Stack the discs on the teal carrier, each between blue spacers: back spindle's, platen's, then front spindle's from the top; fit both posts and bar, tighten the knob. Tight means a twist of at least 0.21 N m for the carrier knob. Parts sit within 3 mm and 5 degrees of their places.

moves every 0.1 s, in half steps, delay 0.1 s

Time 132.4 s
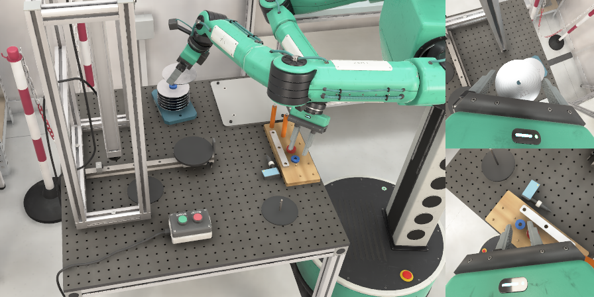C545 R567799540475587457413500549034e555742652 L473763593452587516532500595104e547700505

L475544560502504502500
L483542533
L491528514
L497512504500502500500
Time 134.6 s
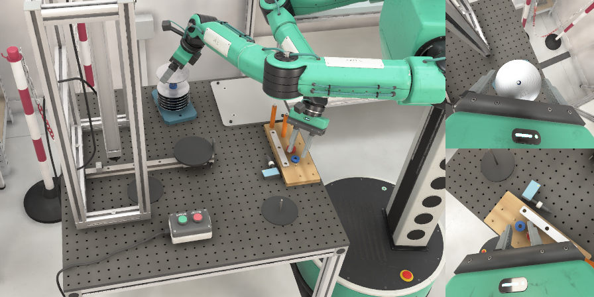C545 R566802539475586456413499549034e555744651 L469774602453586518535500594104e546709516

R501512496 L502526498e500510512
R502508498 L502534500e501518513
R502504500 L502532500
L502528498
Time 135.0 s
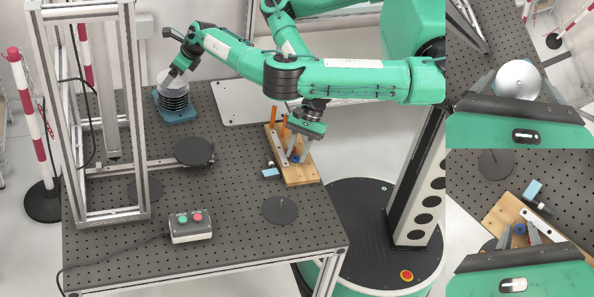C545 R566805538475586456413499549034e556745650 L469781603453586518535500594104e546712517

L502516498
L504510499
L502504498
hold
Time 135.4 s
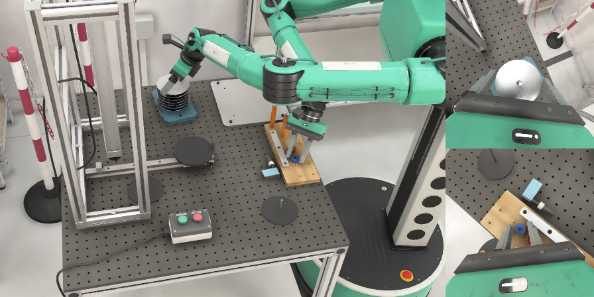C545 R565805538475586456413499549034e556745650 L469785602452586518535500594104e547714518

hold
hold
hold
R502500500502500500493 L502498500498500500514
hold
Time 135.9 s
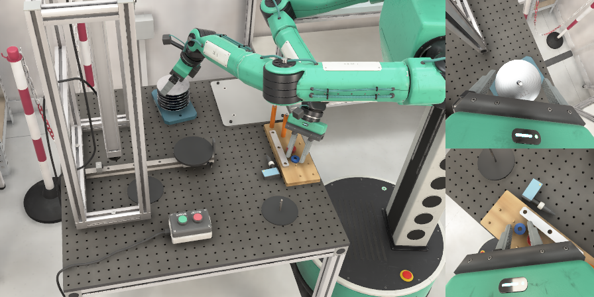C545 R565805538475587457413499549028e556745650 L469785602453586517535500594110e547714518

R502498498500500500494
hold
hold
hold
R502486500500500500493 L504494499
